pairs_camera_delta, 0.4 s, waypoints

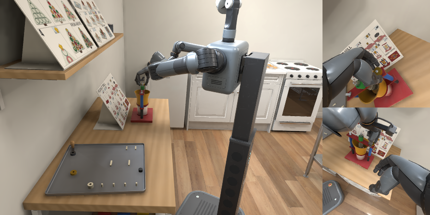R 63 -249 1754, 18 97 13, -98 18 4, 40, tips 17 18 124, 26 75 125, 6 75 124, -15 75 121. L -133 -173 1680, -4 92 39, 100 4 0, 29, tips 17 -24 123, 26 -70 125, 6 -69 124, -13 -40 65. Base. Camera 739, 3 -92 -40

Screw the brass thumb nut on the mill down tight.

R: position x=+0 y=+0 z=+0 grip=-1 thumb thumb_x=+0 thumb_y=+0 thumb_z=+0 index index_x=+0 index_y=+0 index_z=+0 middle middle_x=+0 middle_y=+0 middle_z=+0 ring ring_x=+0 ring_y=+0 ring_z=+0 | L: position x=+0 y=+0 z=+0 rotation rx=+0.4 ry=+0.4 rz=+0.3 grip=-5 thumb thumb_x=+0 thumb_y=-3 thumb_z=+0 index index_x=+0 index_y=+5 index_z=-1 middle middle_x=+0 middle_y=+3 middle_z=+0 ring ring_x=+0 ring_y=+0 ring_z=+1 | base forward=+0 left=+0 turn_left=+0.0
